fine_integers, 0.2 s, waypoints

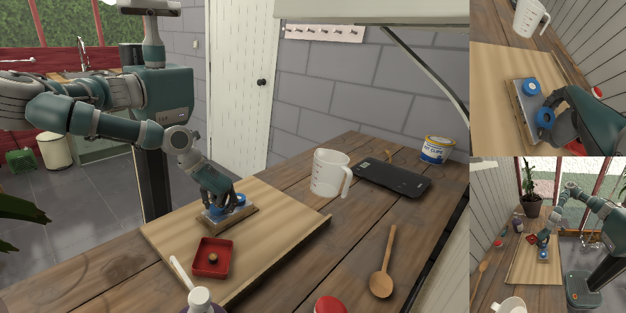R 484 -69 65, -2 0 -100, 78 63 -2, 37, tips 15 21 124, 24 72 125, 5 73 125, -10 43 56, -22 42 51. Base. Camera 926 -426 507, -65 61 -45, 67 74 3
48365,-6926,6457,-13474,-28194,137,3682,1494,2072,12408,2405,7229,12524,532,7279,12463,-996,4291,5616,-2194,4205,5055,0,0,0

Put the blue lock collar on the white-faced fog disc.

48357,-6959,6130,-18364,-25348,190,2196,1932,5396,11324,2184,5454,12082,602,5587,11918,-1013,4273,5609,-2157,4207,5044,-13,-9,3
